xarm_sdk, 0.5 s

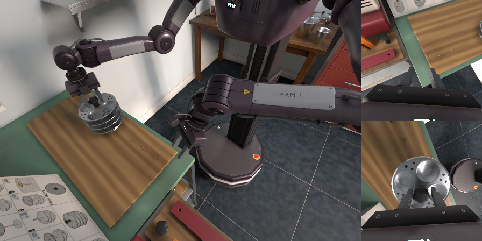R 643 -326 974, 0 0 -100, -98 17 0, 47. L 513 94 947, 48 -14 -86, -28 -96 0, 42. Base. Camera 659 354 1460, -35 -53 -77, -77 63 -9
right.set_servo_cartesian([643.2, -325.7, 974.5, -180.0, -0.2, -100.0])
right.set_gripper_position(362)
left.set_servo_cartesian([512.9, 93.6, 947.2, -180.0, -30.3, -16.5])
left.set_gripper_position(326)
base.move(0.0, 0.0, 0.0)

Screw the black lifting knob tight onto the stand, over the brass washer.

right.set_servo_cartesian([643.8, -325.8, 975.1, -179.9, 0.3, -37.5])
left.set_servo_cartesian([512.9, 93.4, 947.1, -179.9, -30.2, -16.6])
base.move(-0.2, 0.1, 0.0)
